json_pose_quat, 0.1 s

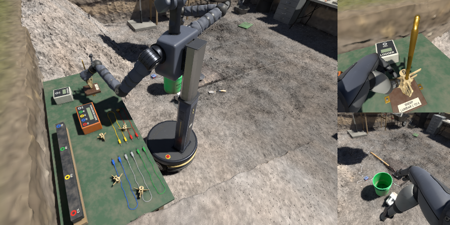R 368 -520 1154, 45 3 -89, 9 -100 1, 96, tips 15 -12 123, 21 106 124, 4 106 125, -13 107 122, -28 104 102. L 696 295 897, 44 -26 -86, -46 -89 3, 0, tips 15 -38 124, 16 -57 124, 7 -45 63, -10 -43 56, -22 -42 51. Base. Camera -549 973 1831, 37 -59 -72, -83 -56 4
{"right": {"position": [0.368, -0.520, 1.154], "rotation": [0.008, -0.971, -0.043, -0.234], "gripper": 0.096, "thumb": [0.015, -0.012, 0.123], "index": [0.021, 0.106, 0.124], "middle": [0.004, 0.106, 0.125], "ring": [-0.013, 0.107, 0.122], "little": [-0.028, 0.104, 0.102]}, "left": {"position": [0.696, 0.295, 0.897], "rotation": [0.076, 0.937, -0.227, 0.254], "gripper": 0.000, "thumb": [0.015, -0.038, 0.124], "index": [0.016, -0.057, 0.124], "middle": [0.007, -0.045, 0.063], "ring": [-0.010, -0.043, 0.056], "little": [-0.022, -0.042, 0.051]}, "base": [0.000, 0.000, 0.000]}

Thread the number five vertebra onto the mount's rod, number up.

{"right": {"position": [0.369, -0.520, 1.154]}, "left": {"gripper": 0.003, "thumb": [0.015, -0.034, 0.124], "index": [0.016, -0.060, 0.124], "ring": [-0.010, -0.043, 0.055]}}
